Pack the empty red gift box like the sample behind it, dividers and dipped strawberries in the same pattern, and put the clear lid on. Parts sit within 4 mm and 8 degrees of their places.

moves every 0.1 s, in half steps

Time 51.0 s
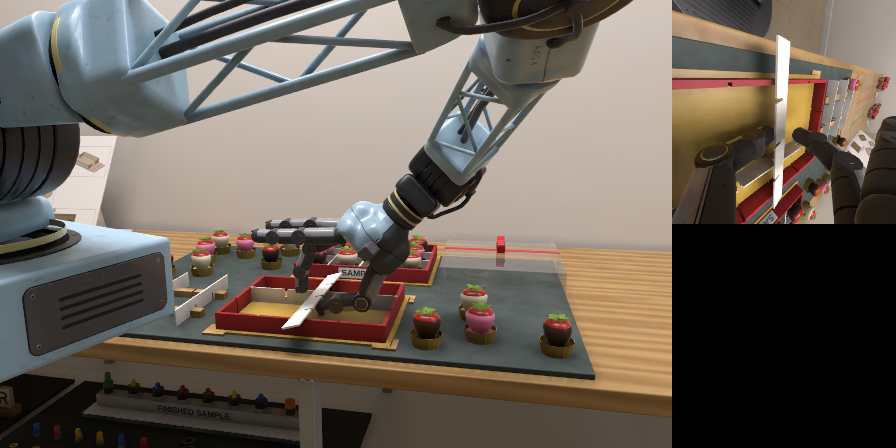C512 R490572472431571517432429518022t500476676i530623658m500522678r470625657e534472357

hold
hold
Rt500503500m500497500
R500498500t500504500m500495500
Rt500505500
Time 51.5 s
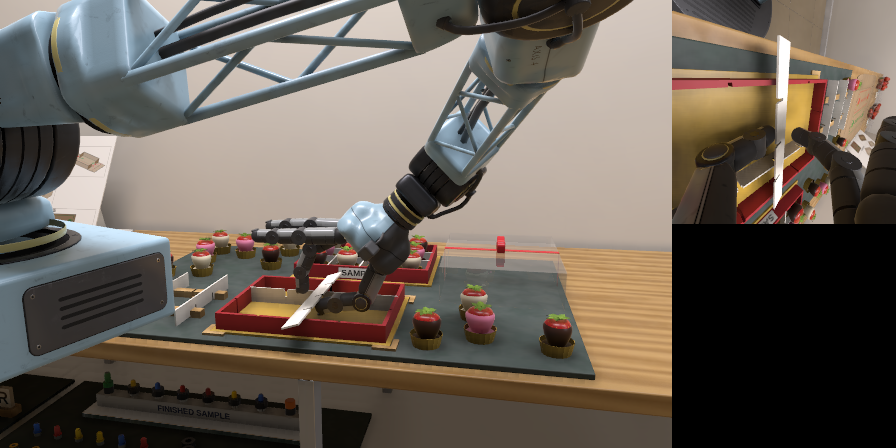C512 R490572472431571517432429518018t500478676i530623658m500519678r470625657e534472357

Rt500504500m500495500
Rt500504500m500495500
Rt500504500m500495500
Rt500504500m500495500
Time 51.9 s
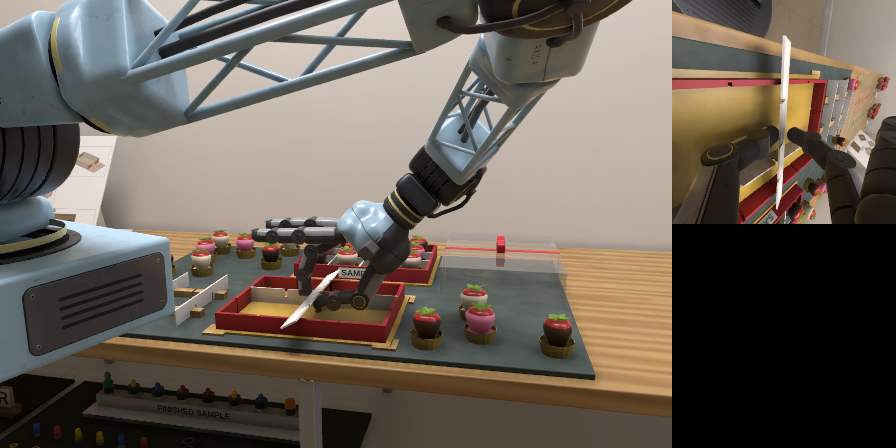C512 R490572472431571517432429518008t500482676i530623658m500514678r470625657e534471357

Rt500504500m500495500
Rt500504500m500495500
Rt500504500m500496500
Rt500502499m500495498
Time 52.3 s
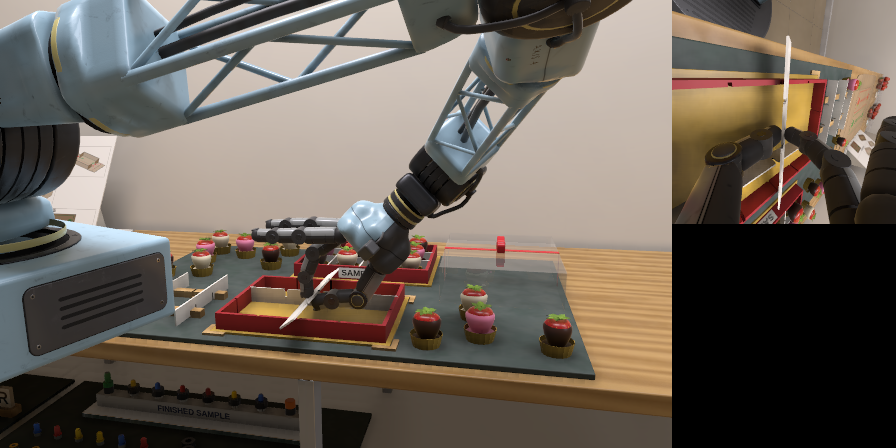C512 R490572472431571517432429518000t500486676i530623658m500510679r470625657e534471357

Rt500508496i500498501m500486493r500495504
Rt500514493i500494505m500477487r500493506
Rt500515492i500492507m500475486r500493506
R500498500t500515493i500493505r500492506
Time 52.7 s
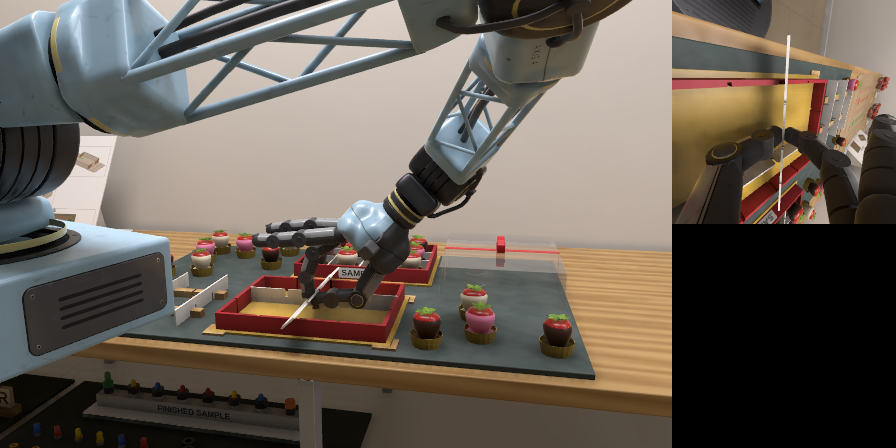C512 R490572472431571517432429518000t500488675i530616665m500508677r470619662e534471357

Ri500494504r500492506
Rt500514494i500495503r500492506
Ri500493504r500492505
Ri500492505r500492505
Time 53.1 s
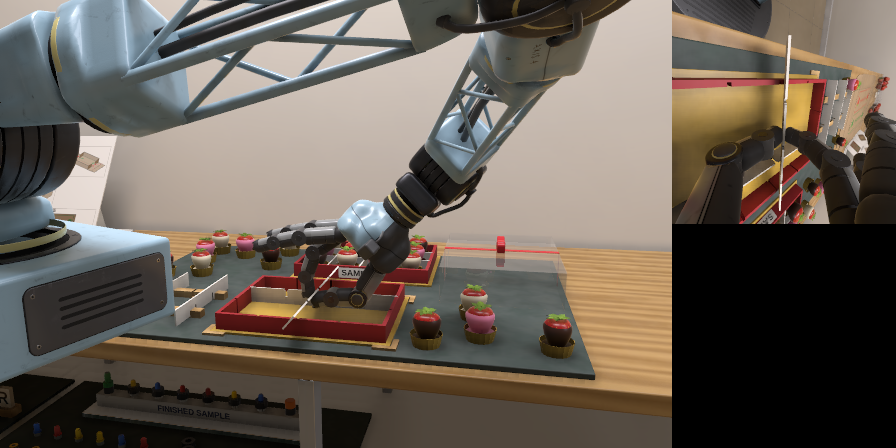C512 R490572472431571517432429518000t500488674i530608670m500508677r470609669e534471357

Ri500492504r500493504
Ri500494503r500493504
hold
Ri500495502r500495502
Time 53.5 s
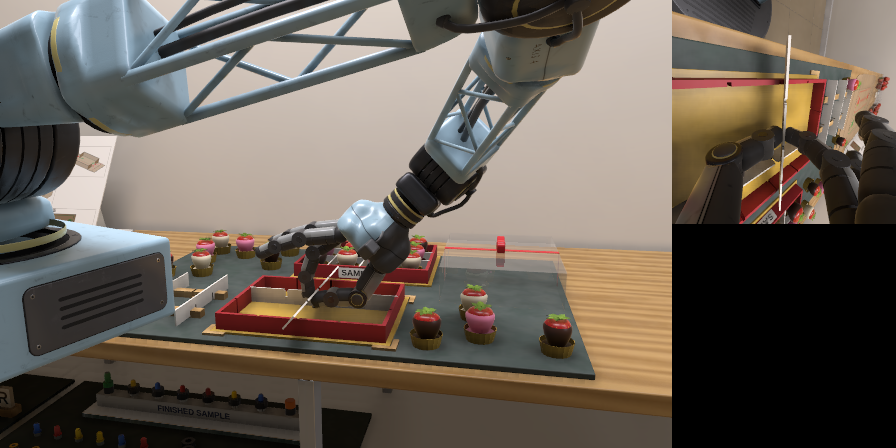C512 R490572472431571517432429518000t500488674i530600674m500508677r470601674e534471357

R500494500498502498500
R500482500499508494500i500496502m500475487r500497501
R496476498495520487500r500497501e477444477
R495478495492536479500e466430466
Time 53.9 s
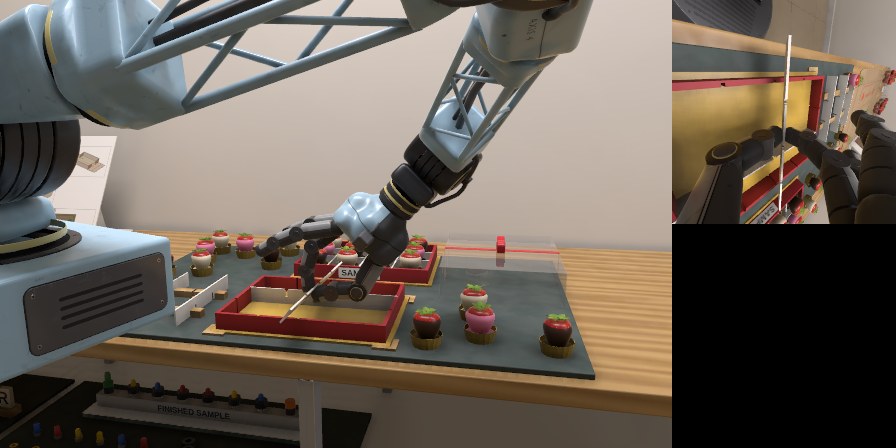C512 R490569472436574521430433524000t500488674i530595676m500508677r470597675e531465355

R494484497491544475500e462428467
R492486499489546476500e462430477
R490490501487544478500e464428498
R490494501484542480500e466428516
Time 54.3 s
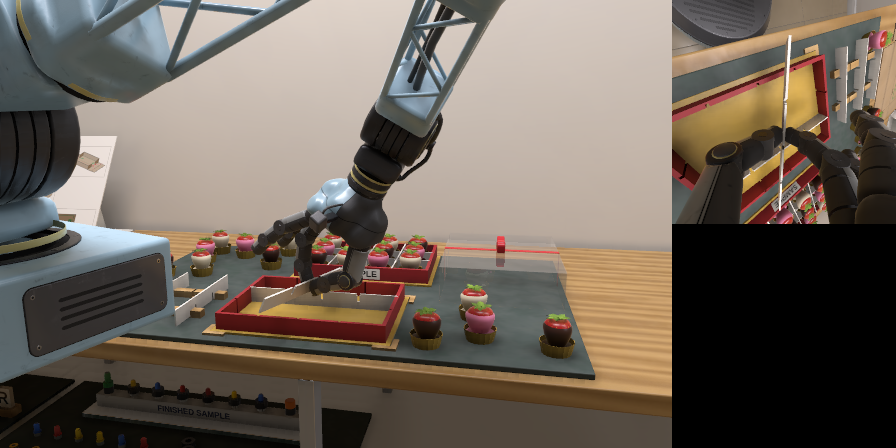C512 R489567472459586530432449553000t500488674i530595676m500508677r470595676e523449351

R490496501484540482500e466424532
R492496501484538484500e466428544
R492498503482538484500e472434551
R492500503480538485500e470438565
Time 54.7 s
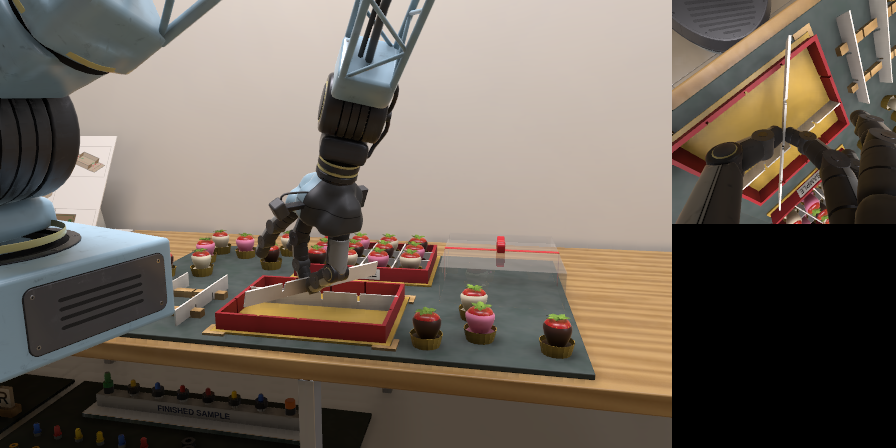C512 R487566473479594528445465576000t500488674i530595676m500508677r470595676e517434360

R492500503479540487500e458424584
R492502503477540489500e446416600
R492502503475544489500e443426608
R493502505471548490500
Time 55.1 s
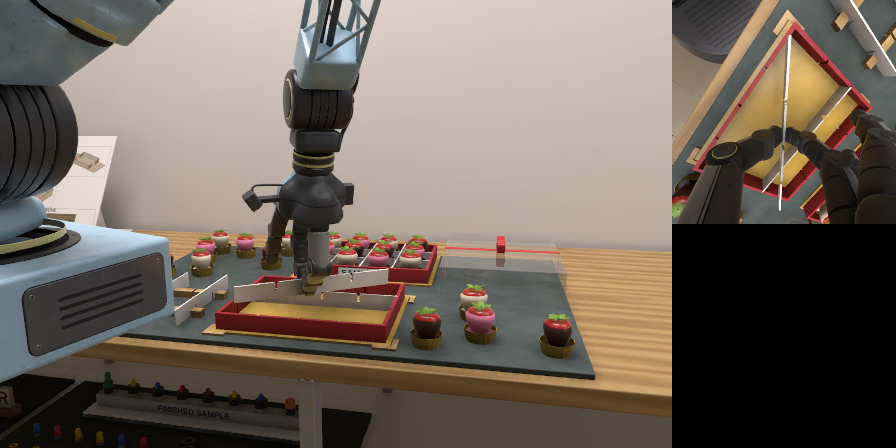C512 R486567473494598516469483594000t500488674i530595676m500508677r470595676e507419380

R493500505469548492500
R493502505468548494500
R493502505470548498500
R495504505472546501500
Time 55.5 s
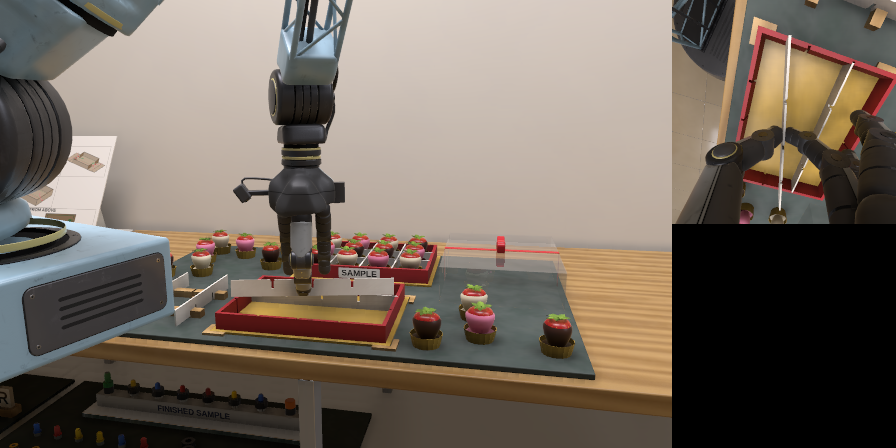C512 R484567474499600495505505600000t500488674i530595676m500508677r470595676e501414400

R498506504478536501500
R498508502484524502500
R498506500492512503500
hold
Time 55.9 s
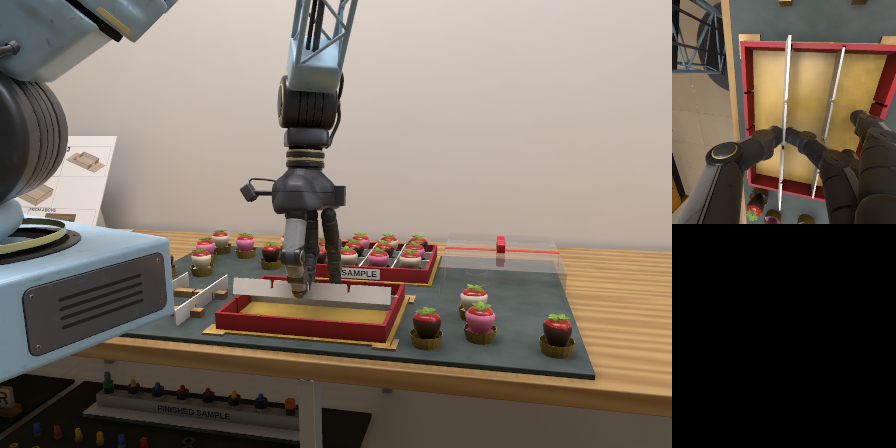C512 R484569474495598483524517595000t500488674i530595676m500508677r470595676e502417407

R500500500500500500500
hold
hold
R500506502502500498500
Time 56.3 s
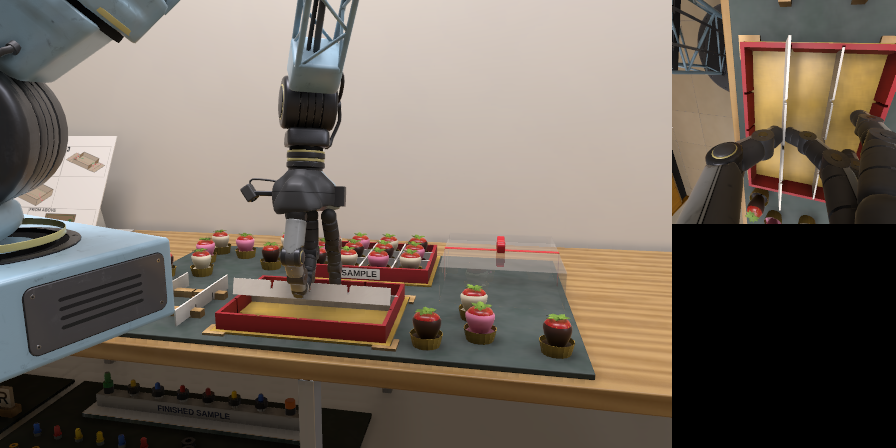C512 R484569474495598483524517595000t500488674i530595676m500508677r470595676e502417408

R500510502504500498500
R500510500502500498500
R500506500
R500504500
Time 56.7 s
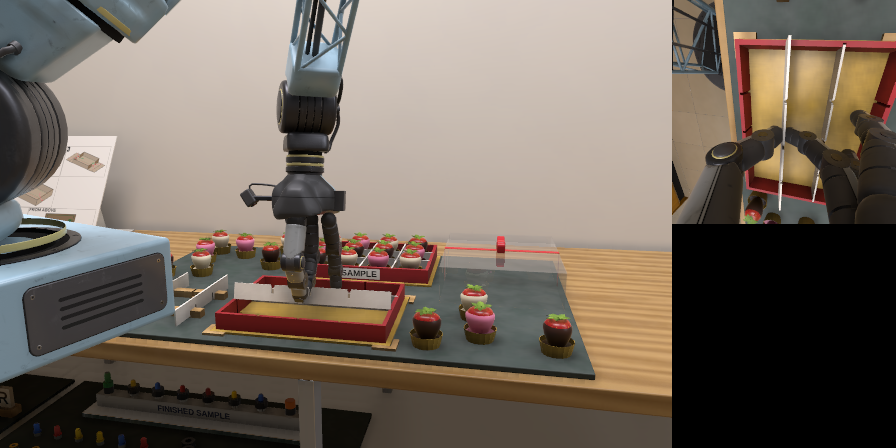C512 R484570475496599485525516596000t500488674i530595676m500508677r470595676e502417409

R502502500
R502502500
R502502502
R500502504
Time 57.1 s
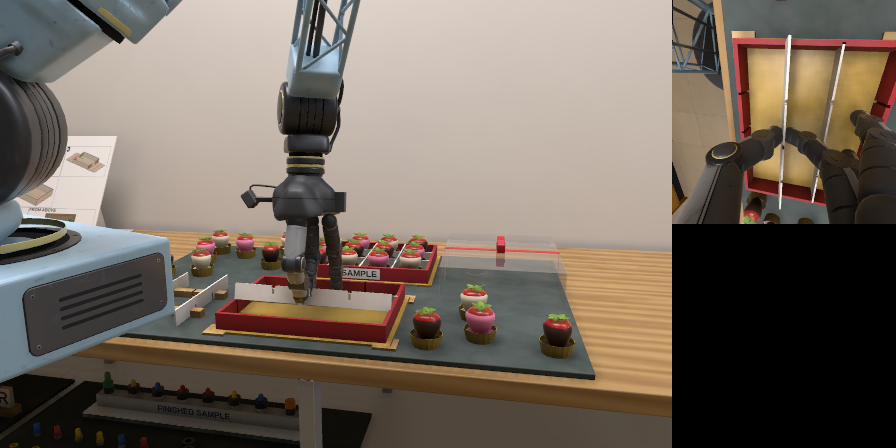C512 R484571475496599485525516596000t500488674i530595676m500508677r470595676e502417409

R500500504502500498500
R500500500512500497500
R499502494521500494500
R497502490527500493500
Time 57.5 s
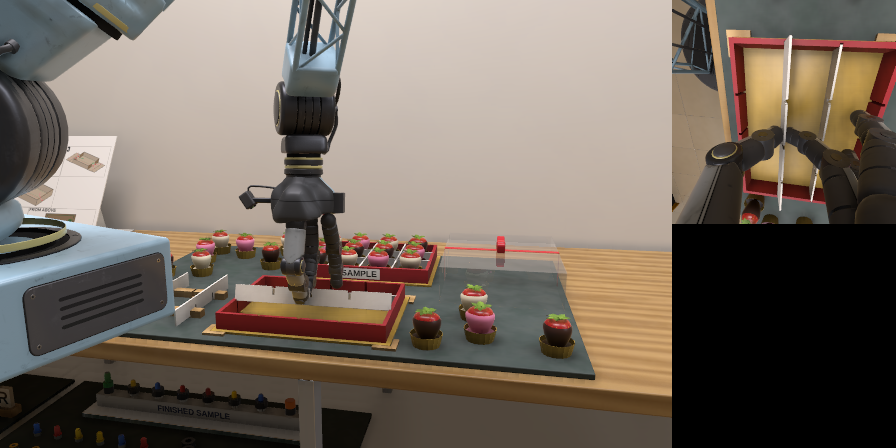C512 R484571475499600492525508597000t500488674i530595676m500508678r470595676e500414407

R497504490527500493500
R497500492519500496500
hold
hold
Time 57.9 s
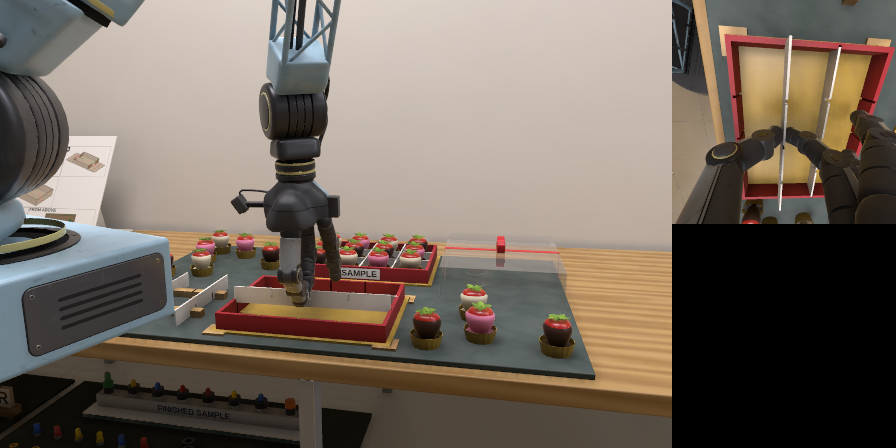C512 R484572474502600506525494597000t500488674i530595676m500508678r470595676e494409403

hold
R500500500
R500502500502500500500
R502508498512500497500
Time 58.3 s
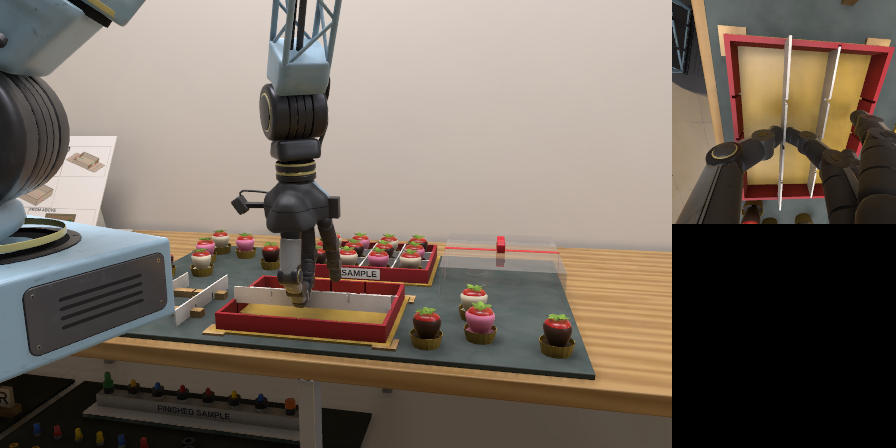C512 R484572474502600507525492597000t500488674i530595676m500508678r470595676e494409403

R503512494521500496500
R499514494516500498500
R498516498506500499500
R500516500
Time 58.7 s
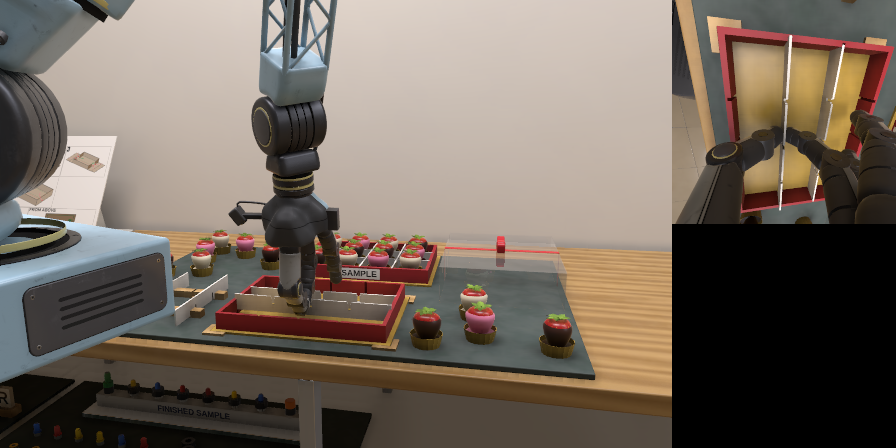C512 R484575473504599516524483596000t500488674i530595676m500508678r470595676e490406406

R500512500
hold
hold
hold
R500502500t500507498m500487494
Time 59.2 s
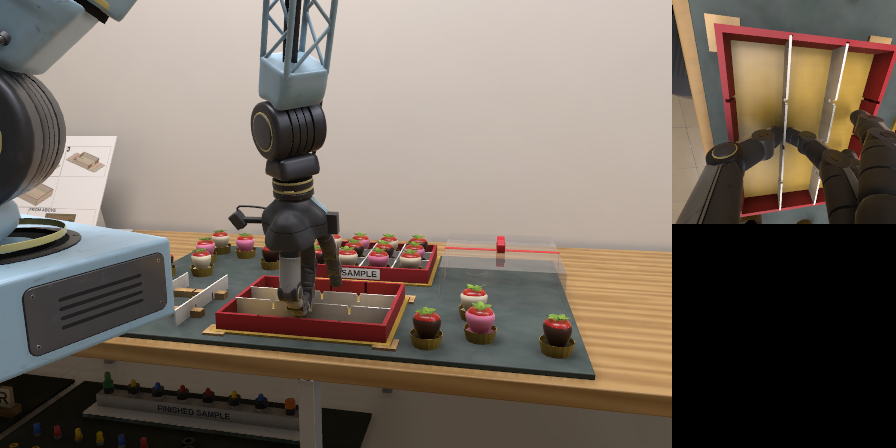C512 R484577473504599516524483596000t500488674i530595676m500508678r470595676e490407408

R500506500t500501500m500499500
Rt500499500m500501500
hold
Rt500498500m500500499
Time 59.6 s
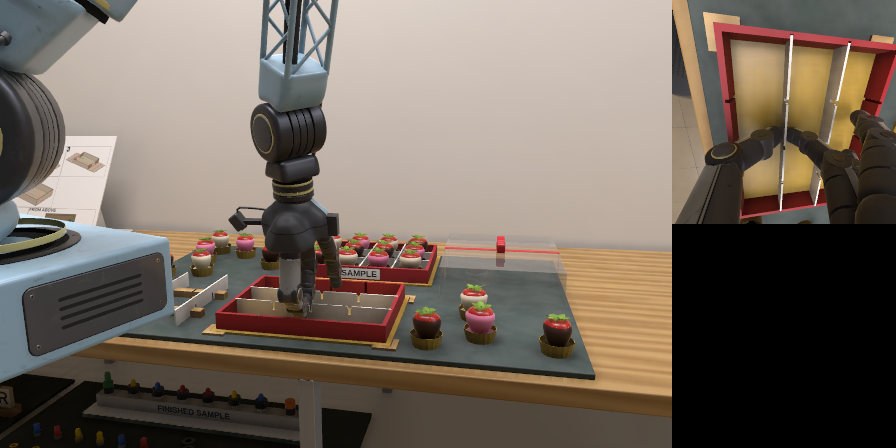C512 R484577473504599516524483596000t500487675i530595676m500510678r470595676e490407408

R500498502498500500500
R500480502t500494500i500502499m500504500r500502499
R496460502500496500500t500491501i500515492m500509500r500514492e487482460
R479450504500486500500i500517491r500520489e485480454
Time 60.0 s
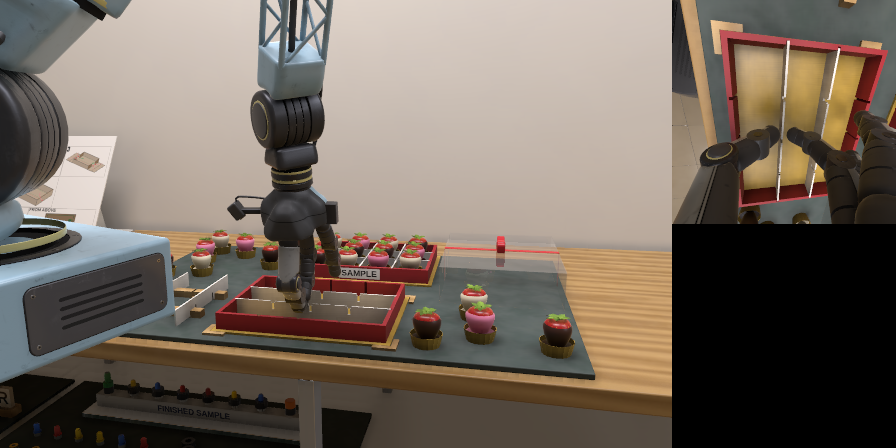C512 R483571473504599516522484596012t500481675i530603672m500516678r470603672e489405405

R461454509500476500500t500496501i500516490m500505500r500518489e490486463
R445466520500468500500t500499500i500514490r500513491
R435476520498464502500t500501500i500512491r500511492
R431486520498462502500i500509492
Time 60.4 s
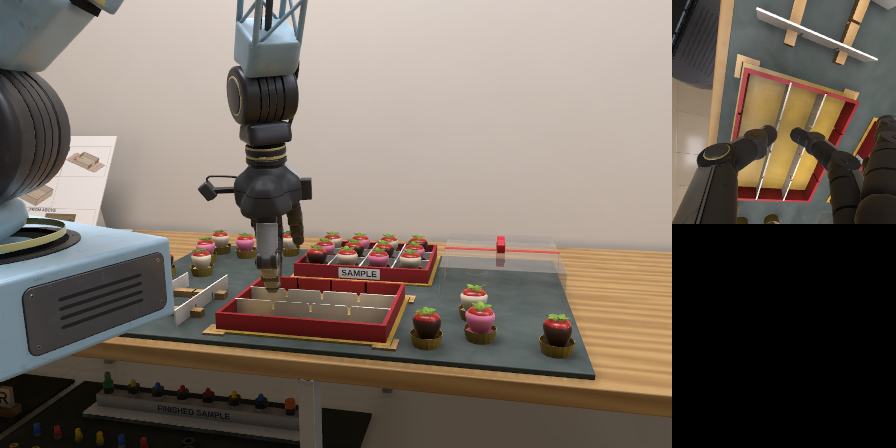C512 R471565477500599515498485599017t500479676i530621660m500519678r470622660e487403400

R431492522500462502500r500505496e512512514
R429494522500462502500i500503497e516516520
R429496520498462500500e517518528
R429498520498464500500i500505496
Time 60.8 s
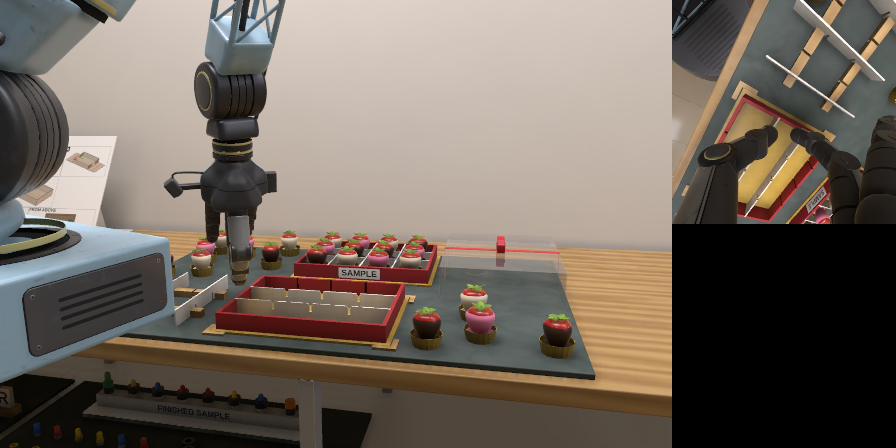C512 R456563482497599513471486595016t500479676i530621660m500519678r470624657e489405405

R429498522498464502500i500505496
R429500522500462502500
R431500520500462500500i500501499e513524544
R429500520498462500500i500501499
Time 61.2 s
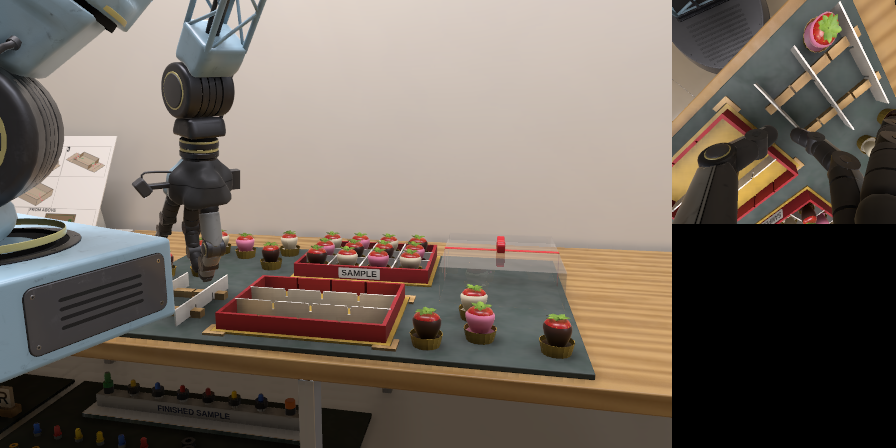C512 R440563486493599511446487583016t500480676i530623658m500519678r470624657e491409414

R431500522498464500500
R431500522500464500500i500502498
R429500520500462500500
R429502520498462500500e505532561
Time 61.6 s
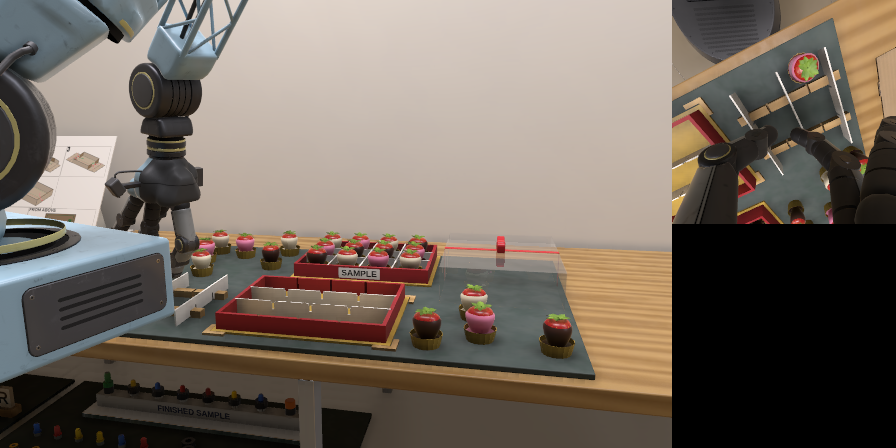C512 R425563491492599508425489565016t500480676i530623659m500519678r470624657e491414426

R431504522498464500500e504536565
R431506522500464500500e496534566
R429506520500462500500e490532567
R431510520500464500500e486534569
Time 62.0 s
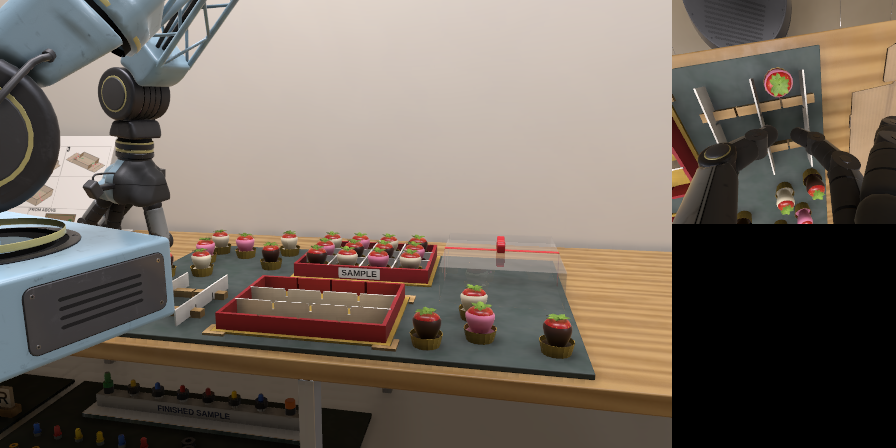C512 R410565496491599504410490542016t500480676i530623659m500519678r470624657e491421441

R437516519500466500500e484536567
R452520514500474500500e485532557
R469522508500482500500
R485514504
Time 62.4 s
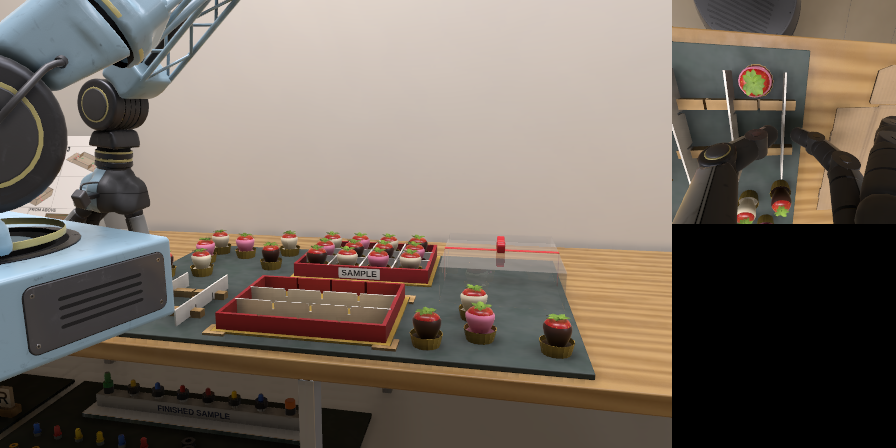C512 R401569498490600502404490525016t500480676i530623659m500519678r470624657e488428453

hold
hold
hold
R500500500500498500500
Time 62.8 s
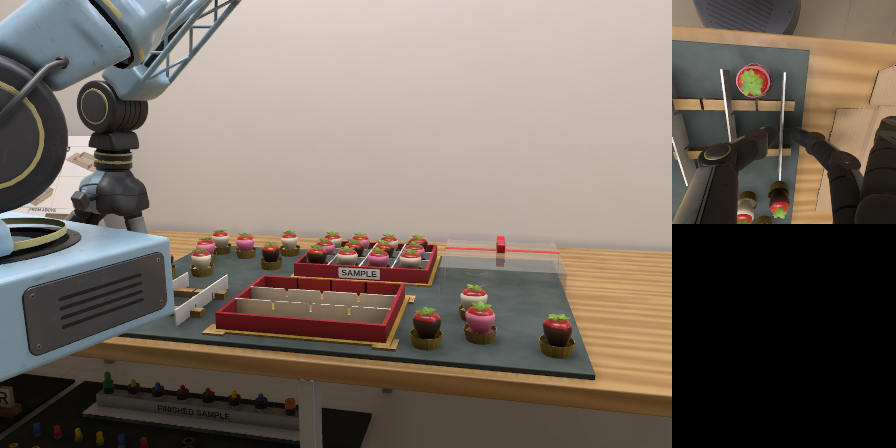C512 R401569499490599502404490525016t500480676i530623659m500519678r470624657e487428454

hold
hold
R500518500
R500534500
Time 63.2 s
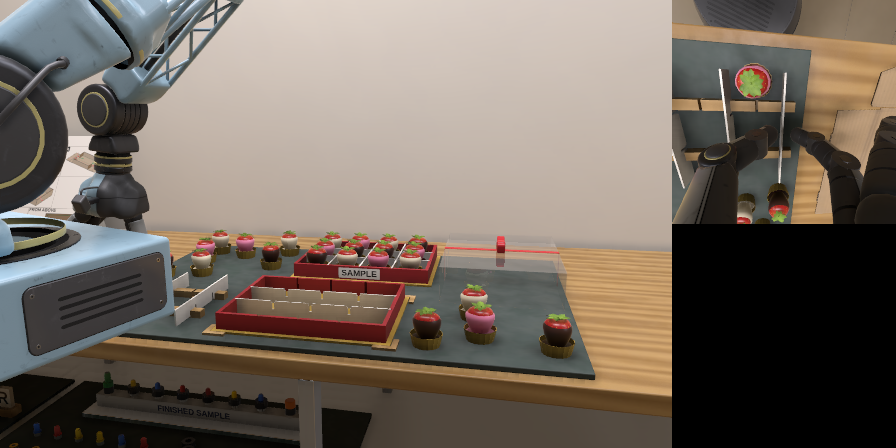C512 R401572499490600502404490524016t500480676i530623659m500519678r470624657e487429455

R500534502
R500522500
R498510498
R500504500
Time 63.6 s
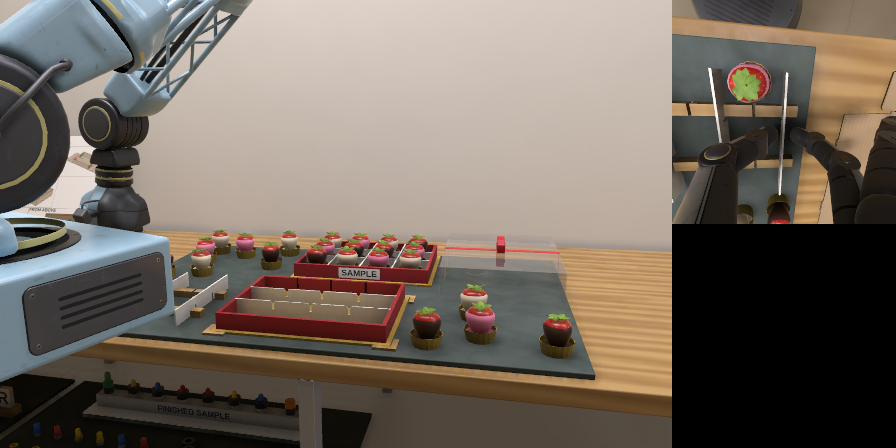C512 R400576499490599502404490524016t500480676i530623659m500519678r470624657e486432459

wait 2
R500500500t500501500i500502498m500499500
R500502500t500504500m500495500
hold
Rt500504500m500495500
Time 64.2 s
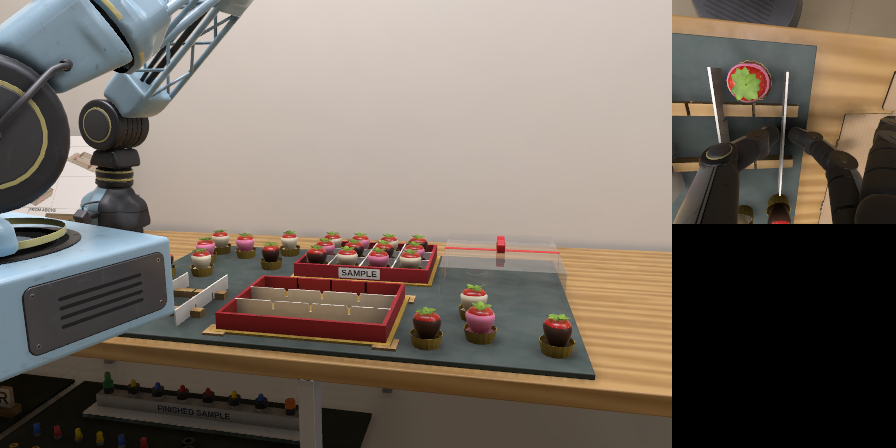C512 R401576499490600502404490525010t500482676i530622660m500515678r470624657e486432459

Rt500504500m500495500
Rt500504500m500495500
Rt500504500m500495500
Rt500504500m500495500
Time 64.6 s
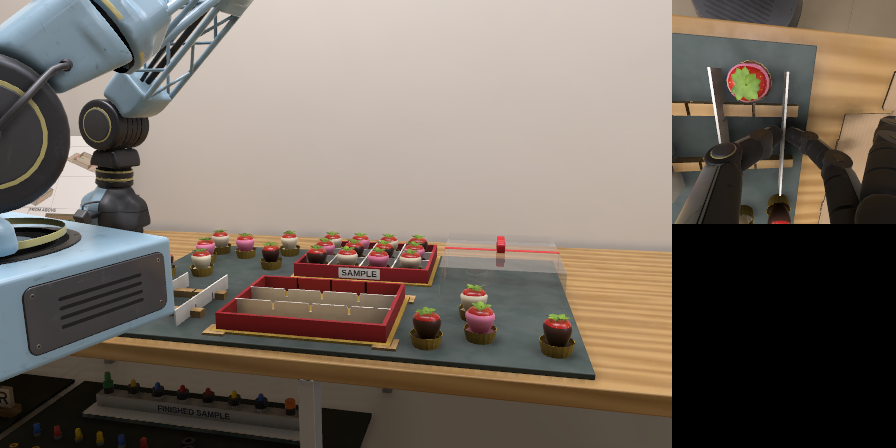C512 R401576499490600502404490525001t500486676i530622660m500510678r470624657e486432459

Rt500501500m500499499
Rt500506497i500501499m500490495r500498501
Rt500512494i500497502m500481490r500495505
Rt500515492i500493505m500475486r500493506
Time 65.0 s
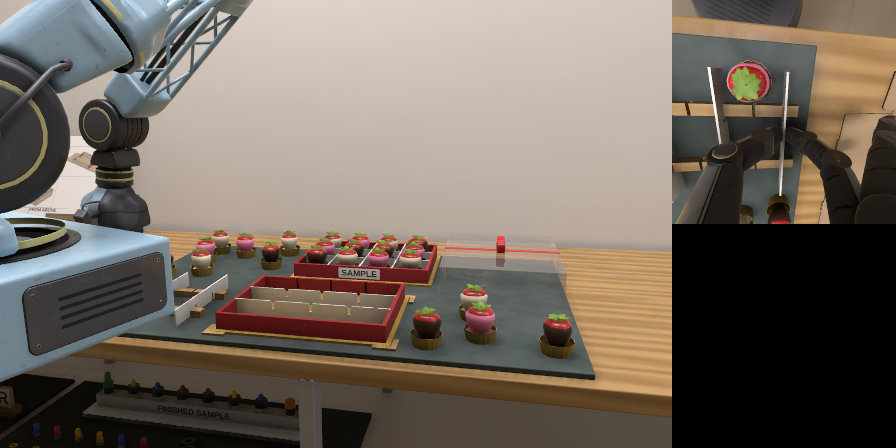C512 R401576499490600502404490525000t500488675i530620661m500509677r470622659e486432459

R500496500i500493506m500476487r500492506
R500478500t500514493i500495503r500492506e504490486
R504456498500500498500i500498502r500492506e506478470
R517434496i500497502r500492505e512464447
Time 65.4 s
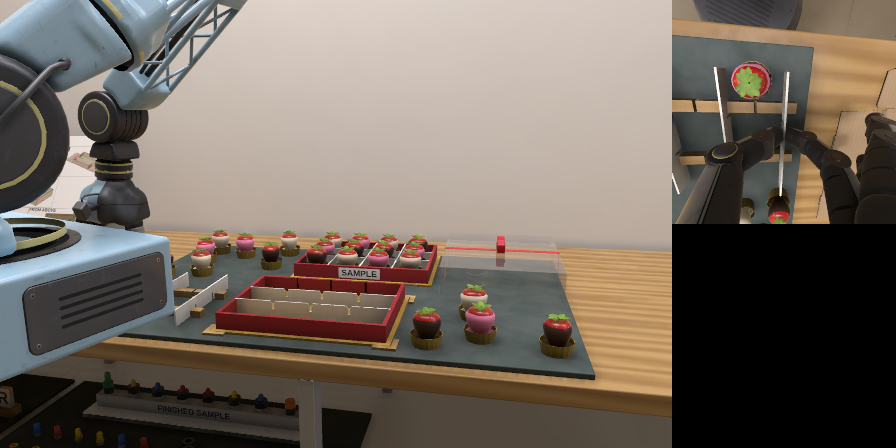C512 R401572499491600502404491525000t500489675i530610669m500508677r470613667e487429456

R535424492498500496500i500493504r500492505e521458428
R562430485499500494500i500494503r500492505e530462415
R585448478499500494500i500496502r500492505e537470408
R602470474497500492500i500495503e539478412
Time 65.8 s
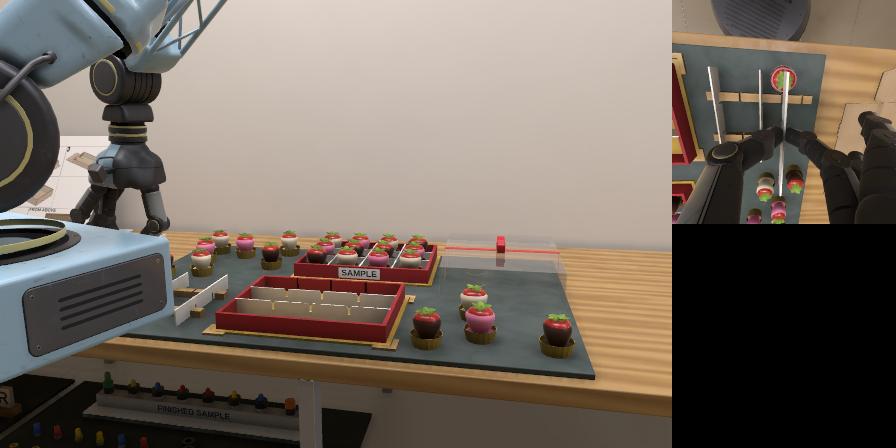C512 R413557496494600502403494524000t500489675i530604672m500508677r470603673e492421438

R608488475497500492500i500494503m500476488e536486420
R606500475497500492500e533492427
R608506473497502492500e530496431
R608510473497502490500i500497501e526496437
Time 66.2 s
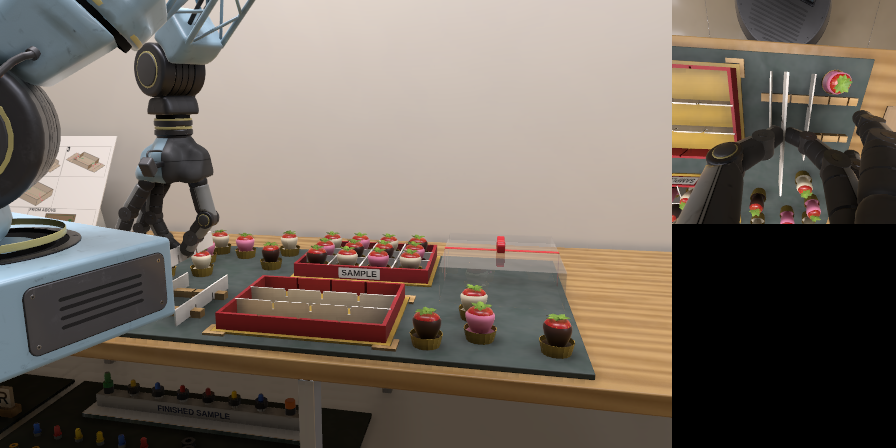C512 R436556490500600500403500525000t500489675i530598675m500508677r470599675e500419421

R608512475497500490500e522498438
R606512475499500490500e517498442
R606512475499500492500
R606514475497500492500
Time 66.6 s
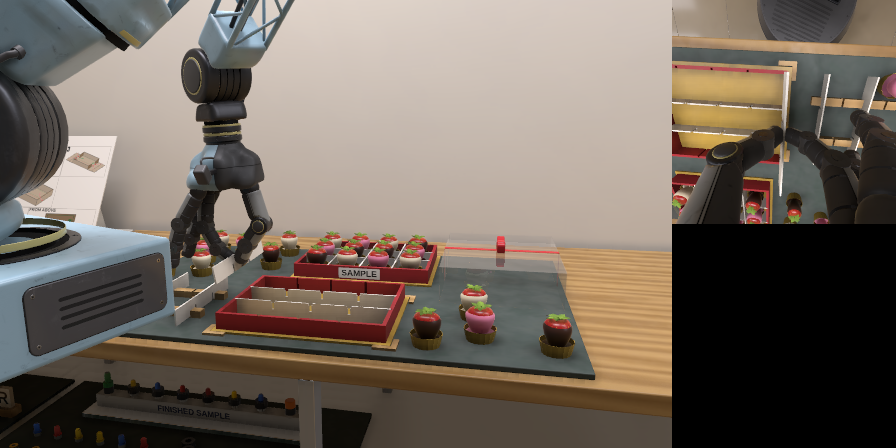C512 R459559484506600499403506525000t500489675i530595676m500508677r470599675e505419407

R606516475497500490500e512502453
R602520476499500490500e513506457
R591524477499500492500e514510467
R566528484499500494500e514514486
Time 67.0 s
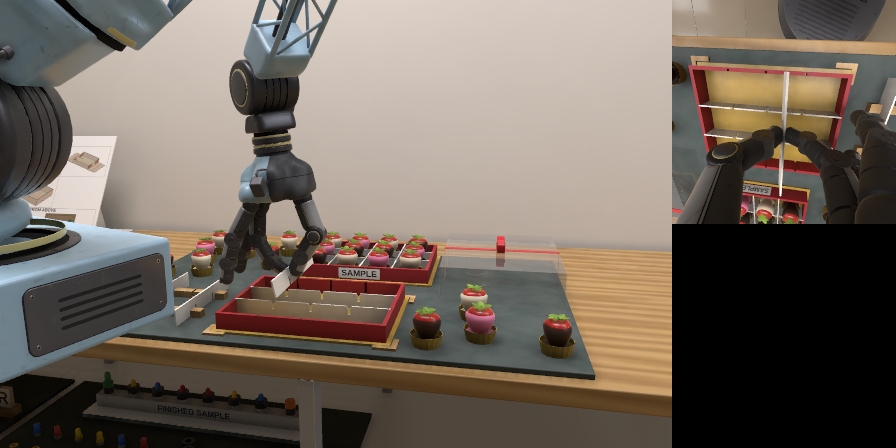C512 R481563478511599497404511525000t500489675i530595676m500508677r470599675e508421398

R539530493499500494500e514514502
R517520496
hold
hold
